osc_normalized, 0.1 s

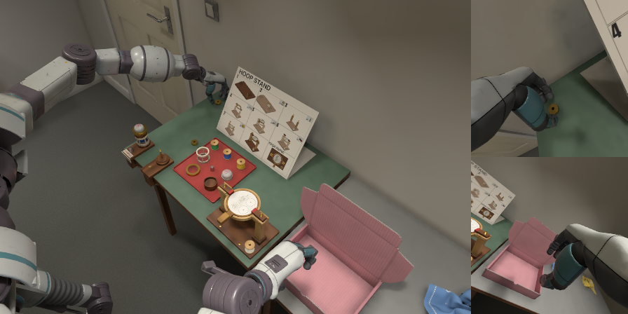R 666 -324 324, 34 3 -94, 88 34 33, 56, tips 21 20 153, 30 96 155, 6 96 154. L 817 694 41, 0 0 -100, -93 -37 0, 40, tips 21 -28 153, 33 -88 154, 9 -88 154. Base. Camera 430 -628 1164, 22 62 -75, 93 -36 -3

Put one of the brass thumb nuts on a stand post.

[0.000, 0.000, 0.000, 0.000, 0.000, 0.000, 0.07, 0.000, 0.000, 0.000, 0.000, 0.000, 0.000, 0.000, 0.000, 0.000, 0.001, 0.002, -0.019, 0.000, 0.000, 0.000, 0.32, 0.000, 0.000, 0.000, 0.000, 0.000, 0.000, 0.000, 0.000, 0.000, 0.000, 0.000, 0.000]
